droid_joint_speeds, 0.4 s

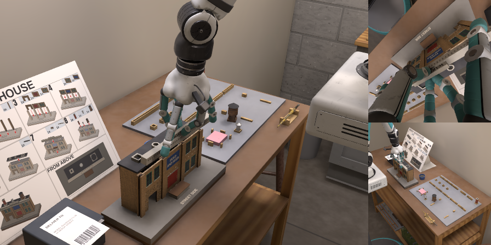R joints -34 22 126 -10 27 46, 433 231 193, 12 -2 -99, 99 -5 12, 6, tips 0 -10 146, 100 -32 140, 7 10 146, -6 9 147, -89 -29 145. Torso joints 865. Base. Camera -16 952 690, 45 -74 -49, -84 -54 4

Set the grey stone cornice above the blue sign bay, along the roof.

[-0.04, 0.16, -0.09, 0.00, -0.07, 0.01, 1.00, 0.000, 0.000, 0.000, 0.000, 0.000, 0.000, 0.000, 0.000, 0.000, 0.000, 0.000, 0.000, 0.000, 0.000, 0.000, 0.000, 0.000, 0.000, 0.000]
